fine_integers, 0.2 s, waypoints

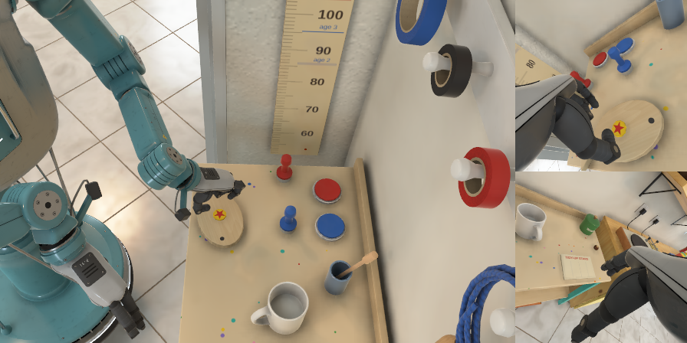R 472 45 235, 0 0 -100, 100 0 0, 96, tips 15 -12 123, 21 106 124, 4 106 125. L 377 354 74, 1 0 -100, -26 -97 0, 27, tips 17 -19 107, 16 -77 107, 6 -44 74. Camera 824 -25 1047, -38 43 -82, 70 71 4
47195,4461,23468,-22209,-22220,2,9600,1501,-1201,12308,2122,10562,12426,404,10631,12533,37728,35420,7386,-31123,4148,-135,2682,1667,-1862,10697,1619,-7702,10730,646,-4387,7386

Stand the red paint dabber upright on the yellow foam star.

47196,4454,23454,-22210,-22218,4,9600,1500,-1198,12309,2123,10560,12426,403,10630,12534,37679,35205,8486,-31126,4144,-69,2671,1647,-1799,10660,1617,-7641,10754,643,-4388,7397
